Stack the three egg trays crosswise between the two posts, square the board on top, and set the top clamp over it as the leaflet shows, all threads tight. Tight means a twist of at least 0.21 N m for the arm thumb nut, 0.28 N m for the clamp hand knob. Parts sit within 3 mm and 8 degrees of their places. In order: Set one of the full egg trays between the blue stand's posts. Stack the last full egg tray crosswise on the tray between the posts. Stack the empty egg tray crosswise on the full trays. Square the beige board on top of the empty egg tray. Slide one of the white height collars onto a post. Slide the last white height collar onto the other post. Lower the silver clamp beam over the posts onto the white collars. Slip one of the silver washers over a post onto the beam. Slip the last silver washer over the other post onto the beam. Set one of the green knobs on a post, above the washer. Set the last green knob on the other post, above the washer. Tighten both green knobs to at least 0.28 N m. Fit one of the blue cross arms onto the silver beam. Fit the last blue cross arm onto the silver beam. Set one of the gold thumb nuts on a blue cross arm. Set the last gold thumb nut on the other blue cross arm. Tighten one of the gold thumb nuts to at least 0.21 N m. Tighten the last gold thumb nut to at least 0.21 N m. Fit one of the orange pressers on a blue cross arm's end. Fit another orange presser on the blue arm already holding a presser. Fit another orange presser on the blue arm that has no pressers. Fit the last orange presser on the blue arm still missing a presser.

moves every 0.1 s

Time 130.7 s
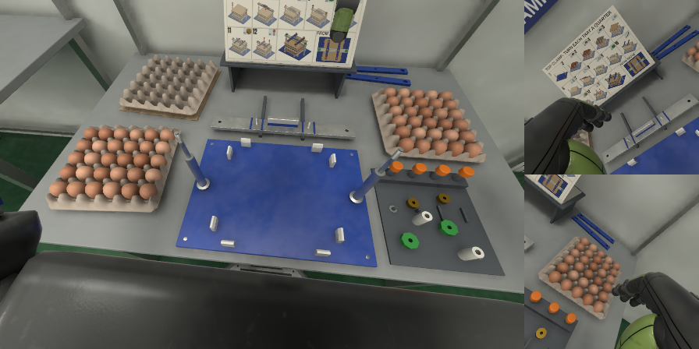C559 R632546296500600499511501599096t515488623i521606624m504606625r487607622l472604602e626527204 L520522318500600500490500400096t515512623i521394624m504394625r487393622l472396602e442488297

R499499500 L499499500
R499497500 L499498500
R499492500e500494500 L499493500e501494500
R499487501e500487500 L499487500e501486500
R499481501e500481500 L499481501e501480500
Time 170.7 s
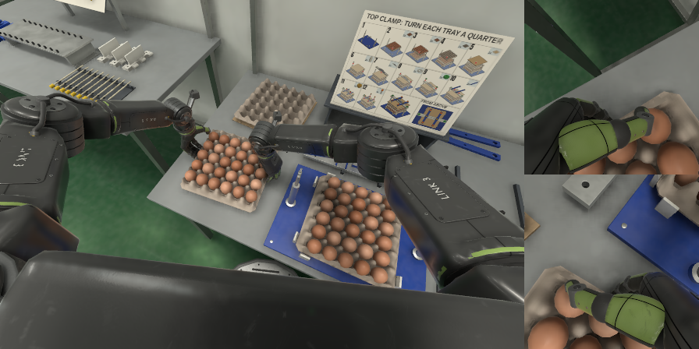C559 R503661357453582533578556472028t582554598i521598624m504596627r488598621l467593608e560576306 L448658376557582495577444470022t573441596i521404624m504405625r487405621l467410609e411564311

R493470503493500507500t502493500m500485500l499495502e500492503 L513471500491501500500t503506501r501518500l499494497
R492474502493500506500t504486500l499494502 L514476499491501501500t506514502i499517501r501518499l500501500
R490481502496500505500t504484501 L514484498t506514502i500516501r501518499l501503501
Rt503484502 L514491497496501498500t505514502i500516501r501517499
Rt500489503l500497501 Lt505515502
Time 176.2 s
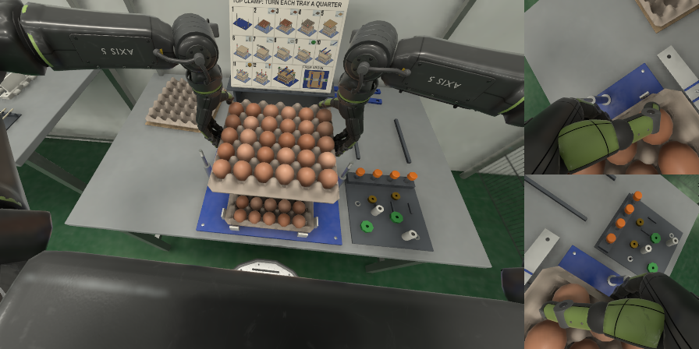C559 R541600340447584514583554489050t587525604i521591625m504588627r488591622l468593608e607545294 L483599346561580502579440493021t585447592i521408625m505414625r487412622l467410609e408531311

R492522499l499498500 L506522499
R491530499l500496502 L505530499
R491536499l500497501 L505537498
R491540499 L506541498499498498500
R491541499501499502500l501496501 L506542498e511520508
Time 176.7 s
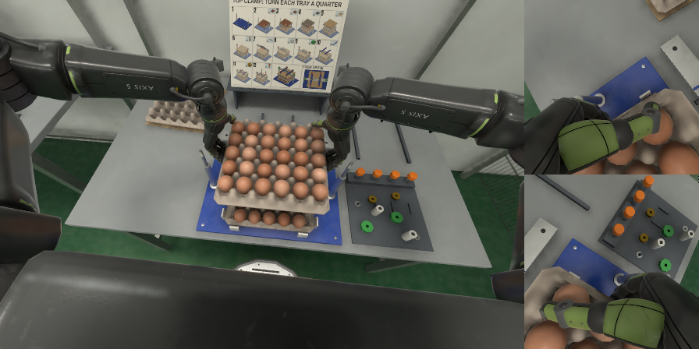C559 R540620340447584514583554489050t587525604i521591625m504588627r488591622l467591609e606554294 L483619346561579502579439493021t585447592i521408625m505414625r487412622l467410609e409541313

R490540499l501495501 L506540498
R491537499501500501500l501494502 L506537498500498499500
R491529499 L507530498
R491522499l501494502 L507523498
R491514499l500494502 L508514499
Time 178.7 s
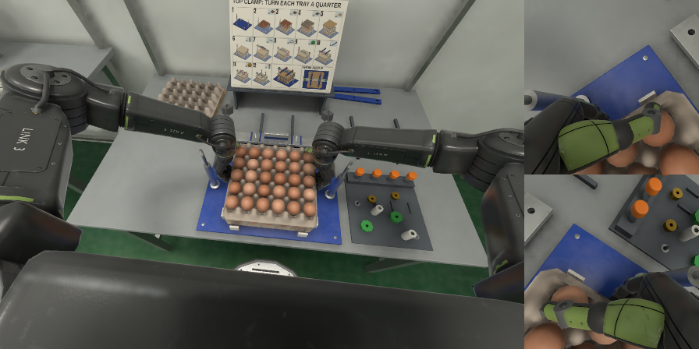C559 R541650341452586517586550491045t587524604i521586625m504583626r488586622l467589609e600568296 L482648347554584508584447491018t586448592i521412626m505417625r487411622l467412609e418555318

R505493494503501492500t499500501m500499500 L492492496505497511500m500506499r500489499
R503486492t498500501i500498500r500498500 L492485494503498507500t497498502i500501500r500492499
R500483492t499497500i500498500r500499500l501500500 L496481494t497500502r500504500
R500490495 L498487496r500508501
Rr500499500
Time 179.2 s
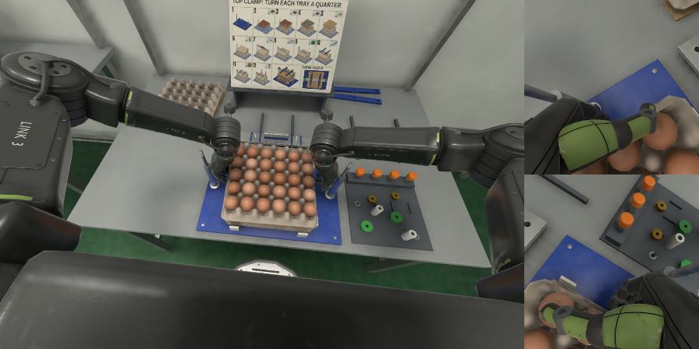C559 R543645338458589520589544492045t586523604i520582625m504582626r489581622l467589609e601566297 L480644345546588513589455491014t581444594i521412626m504418626r488406621l467415610e420552319

Lt499500501r500504501
Lt498501503
L499497499t496501504
L499499498500500502500t495502505m501506498
L499502498t495501504
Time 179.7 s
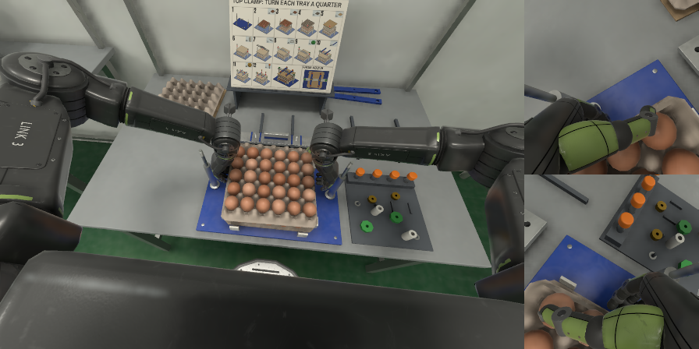C559 R543645338458589520589544492045t586522604i520582625m504582626r489581622l467589609e601566296 L480645345545588513589455492016t579446596i521412626m504417626r488410622l467415610e420552319

L499505498500500502500t496500502
L499506498500500503500t496499502m501508497
L499505498499500504500
L498503498499500505500
L496501499499500508500
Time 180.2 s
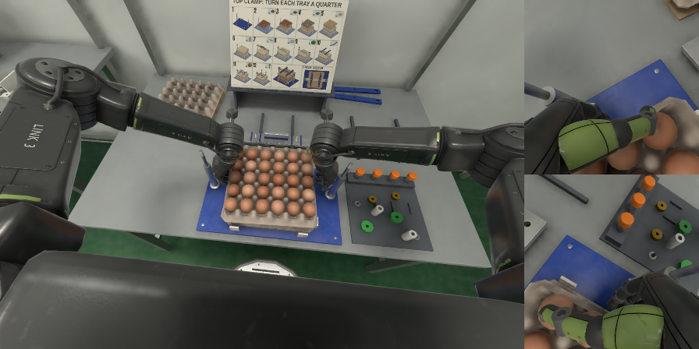C559 R543645338458589520589544492045t586522604i520582625m504582626r489581622l467589609e601566296 L479649345542589515591459492016t579446596i521412626m504418626r488410622l467415610e423554319

L495500499499500509500
hold
Lt496500503m500502500
Lt494500504
Lt494501504m500501500
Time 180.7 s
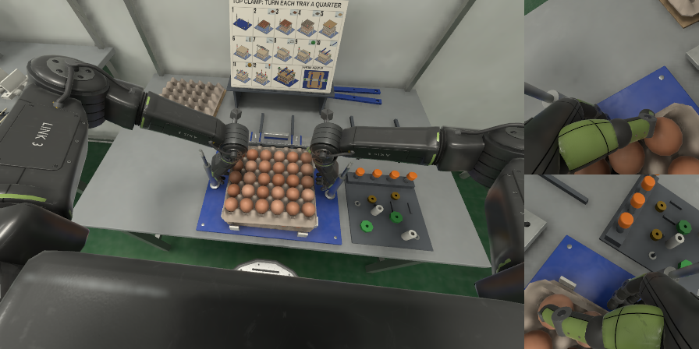C559 R543645338458589520589544492045t586522604i520582625m504582626r489581622l467589609e601566297 L478649345535593515594466492014t576447599i521412626m505423624r488410622l467415610e426554321

Lt500500499i500497500m500490500l500496499
Lm501485501
Lm501485500
R500498499 Lt501500500m500485499
Lm499487498
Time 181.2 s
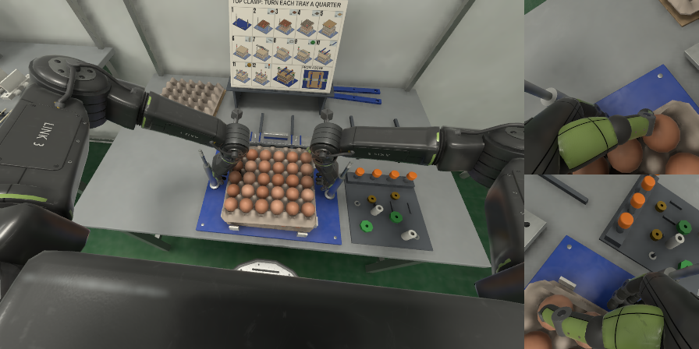C559 R543645338458589520589544492045t586522604i520582625m504582626r489581622l467589609e600566297 L478649345535593514594466492021t576446598i521410626m506410625r488410622l467411609e426554321

Lm498489497
Lm497491496
R499499499 L495500498499499501500m496494496
Lm496496497
Lm495497498
Lm495497500
Lm495496503
Lm496498503
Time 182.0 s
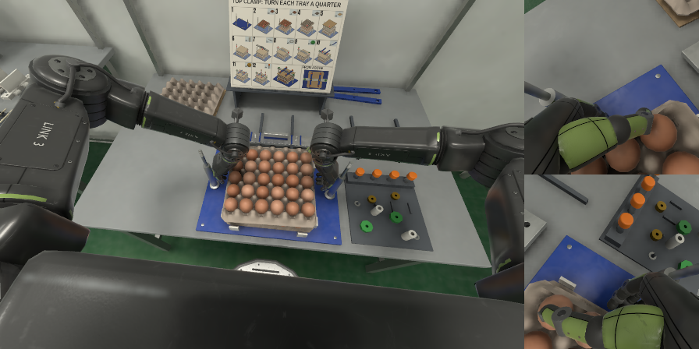C559 R543645338458589520589544492045t586522604i520582625m504582626r489581622l467589609e600565296 L478649346535592514594466491019t575444598i521410626m504410623r488410622l467411609e426554320

Rt497524497i501509500m500509499r499509500 Lm498497503
Rt493531496 Lm499497501
Rm500507499 Lm501496499
Ri500502500 Lm502497496
Lm502494496
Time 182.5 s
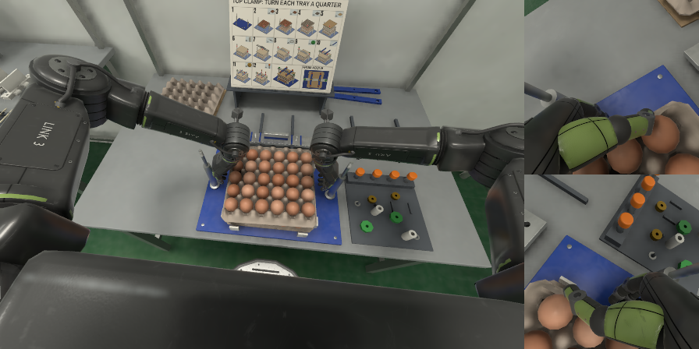C559 R543645338458589520589544492024t580551600i521591625m504591625r488589622l468589609e600565296 L478649345535593514594466492020t576446598i521410626m506411625r488410622l467411609e426554320

Lm501492495
hold
Lm497491498
Lm494490500
Lm492491501
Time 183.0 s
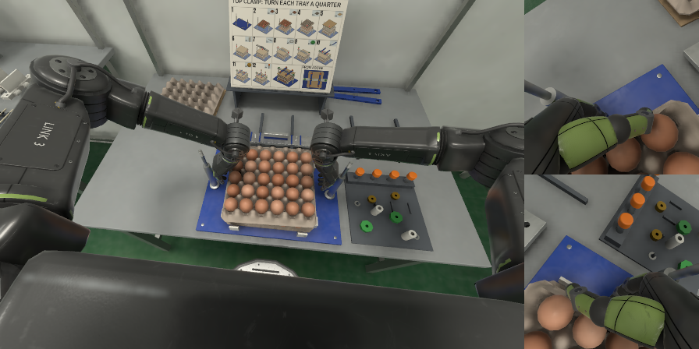C559 R543645338458589520589544492023t579552600i521591625m504591625r488589622l467589609e600565296 L478649345535593514594466492020t576444598i521409626m507409622r488410622l467411609e426554320

Lm492494502
Lm492497503
Lm493500502
Lm496504500
Lm500505497
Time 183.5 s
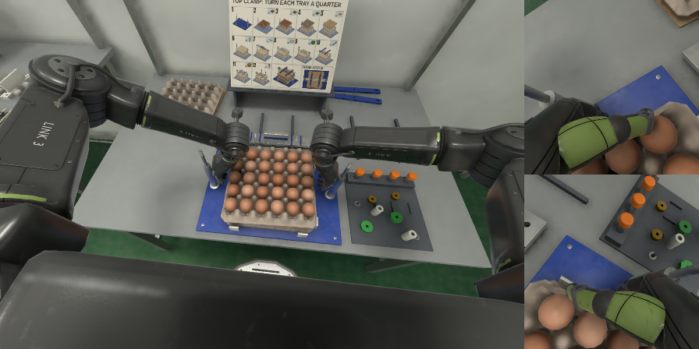C559 R543645338458589520589544492023t579552600i521591625m504591625r488589622l467589609e601565296 L478649345535593514594466491021t576446598i521409626m502409627r488410622l467411609e426554320

R499498498 Lm503500497
Lm506495496
Lm507492496
Lm507490497
Lm503487499
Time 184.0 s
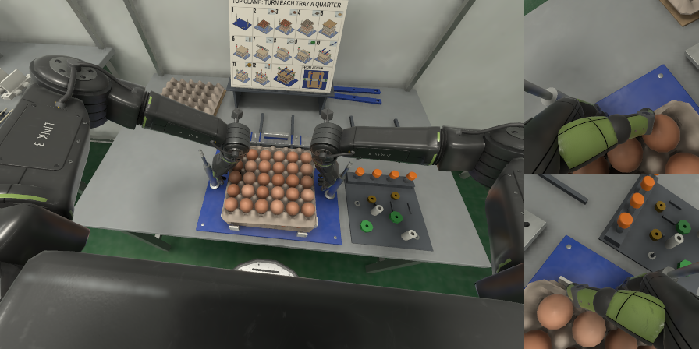C559 R543645338458589520589544492023t579553600i521591625m504591625r488589622l467589609e600565297 L478649345535593514594466492020t577446598i521409626m510411622r488410622l467411609e426554321

Lm498486501
L499496498500500498500m492492502
R499499499 L500490497500500496500m492498503
L501485496500500494500m492507503
L499484496499500492500m493513502e483489495
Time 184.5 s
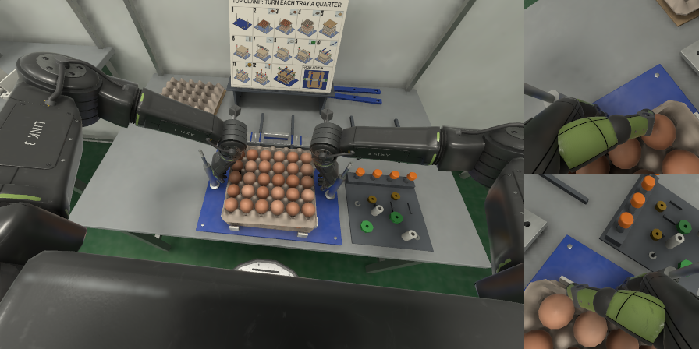C559 R542645338458589520589544492023t579553600i521591625m504591625r488589622l467589609e601565296 L479645345540591514592461491024t576446599i521409626m504405626r488410622l467411609e423552319

L498488497500500493500m496517499
Lm500513498
L500499500500500499500m504503497
L501499500m507497497
Lt501497498m505496497
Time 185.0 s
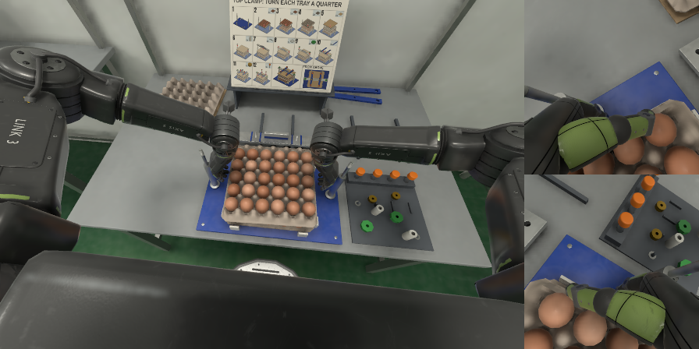C559 R543645338458589520589544492023t579553600i521591625m504591625r488589622l467589609e601565297 L479642345545588513589455491020t576447599i521409626m504414624r487410622l467411609e419550319

Lt500498500m501491499
Lt500498500m496492502
Lt501499500m492496503
Lt501500500m492501503
Lt501500500m492504503
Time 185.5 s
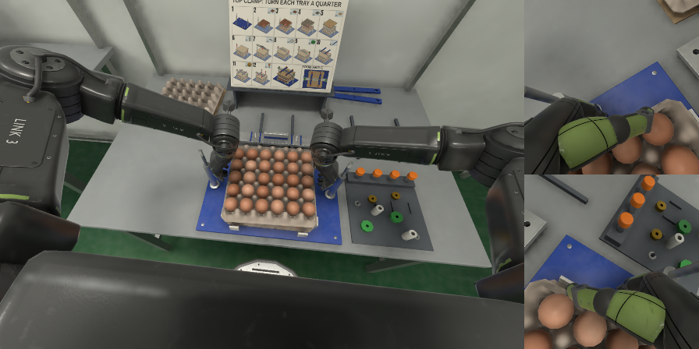C559 R543645338458589520589544492023t579553600i521591625m504591625r488589622l467589609e601565297 L479642345546588513589455491021t578444598i521409626m500408626r487410622l467411609e419550318

Lt501500500m494506502
Lt501500500m498507500
Lm504503498
Lt501501500m506500498
Lm505498498
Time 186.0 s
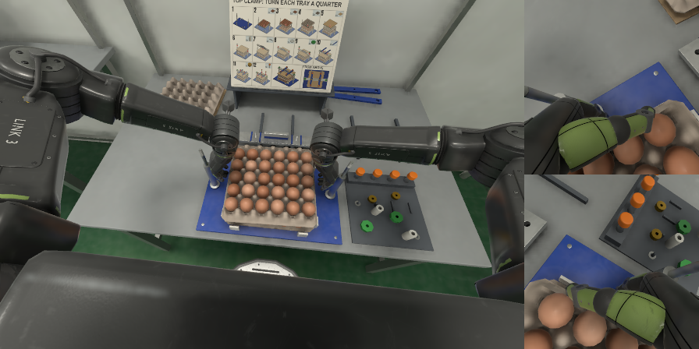C559 R543645338458589520589544492023t579553600i521591625m504591625r488589622l467589609e601565297 L479642345546588513589455491019t579444598i521409626m501412626r487411622l467411609e419550319

Lt500501500m506496498
Lm506496498
Lm505495498
Lm502496499
Lm497498501
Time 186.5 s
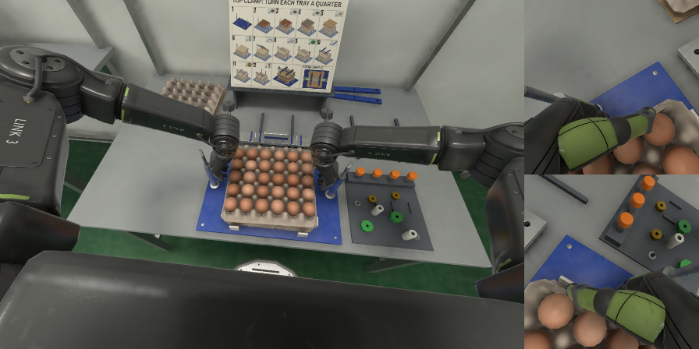C559 R543645338458589520589544492023t579553600i521591625m504591625r488589622l467589609e601565297 L479642345546588513589455491022t579445598i521409626m508407624r487410622l467411609e419550319

L498500499m492500502
Lm492503503
Lt500499500m492506502
Lm495506501
Lm499504499
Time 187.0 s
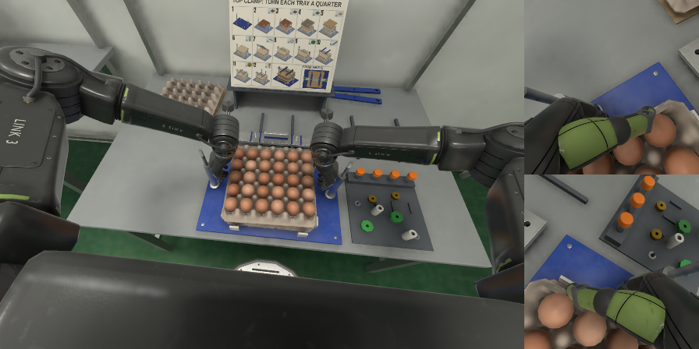C559 R543645338458589520589544492023t579553600i521591625m504591625r488589622l467589609e601565297 L479642345545588513589455491019t579445598i521409626m499412627r487411622l467411609e419550318

R499498499 L500499498m503500498
R495497499501498501500 L500500495500498500500t500500501m507497498
R491496499501497501500 L500500494500497500500m508494497
R491497499 L502500495t500501501m508492496
R493498499 L504499497t500502501m506491497
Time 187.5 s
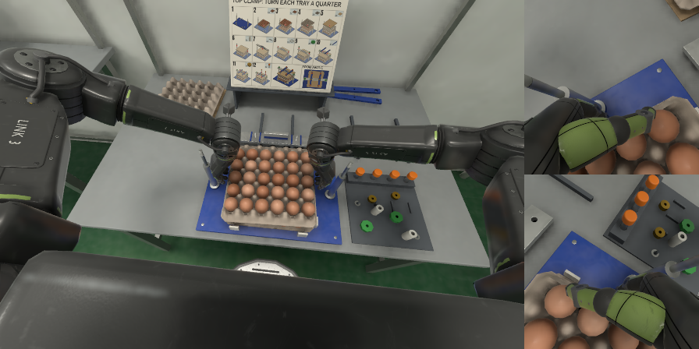C559 R540644338457588519589545494023t579553600i521591625m504591625r488590622l467589609e599565297 L480643343545588514589455493021t579445599i521409626m508409623r488409622l467411609e420550319

Rr500500499 L504499500m501492498
R500499499500501501500 L504499502500502500500t501501500i500502499m495494501r500503499
R502499498500502501500m500497500r500497499 L504499503i500503499m492500503r500506499
R502499498500502500500m500496500r500496499 L505499503501502499500i501505499m492508504r500508499
Rm500495500r499496500 Lt501500499i501507500m494510503r500510500
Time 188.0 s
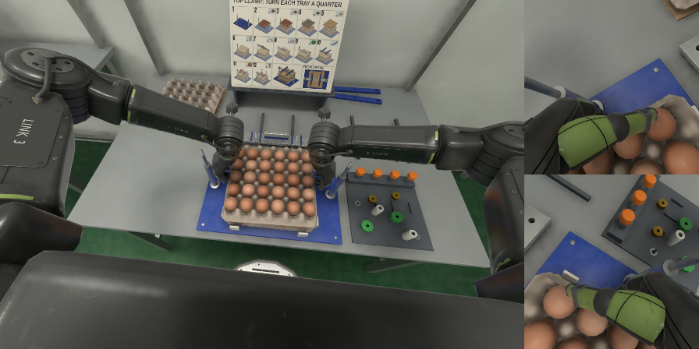C559 R540644338457588520589545492023t579553600i521591625m504591625r488589621l467589609e600565297 L481643344545589513589456492024t580447599i521408624m501406626r487409620l467411609e422551319

Rr499497501 Li501508501m500507501r501511501
Rr499498502 Li501508502m504507499r502511502
Rm499497500r500498502 Li501508503m507507498r504510503
Rm499498500r501499502 Li500507502m507505497r504508502
R500499500m500499500 L507498501t501500499i499503501m506504497r504506501
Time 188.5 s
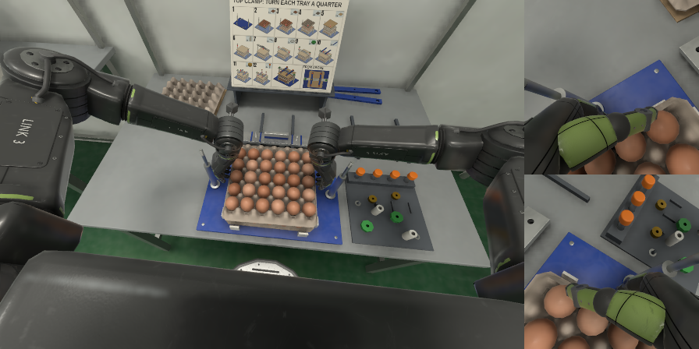C559 R541643338458588520589544492023t579553600i521591625m503591625r487590623l467589609e600565297 L481643344544589513590457491020t581447598i522412627m508411624r489412623l467411609e422551320

R501500501r502499500 L509498503i497501500m502502498r502504499
R502500502r502498498 L510498503i496498499m497500500r500502498
R503499502m501498499r501500497 L509499503i496494497m492498502r497499497
R502499502m502498499r500501497 Li497492497m492499503r496499497
Rr499501498 Li500493497m492503503r495502498
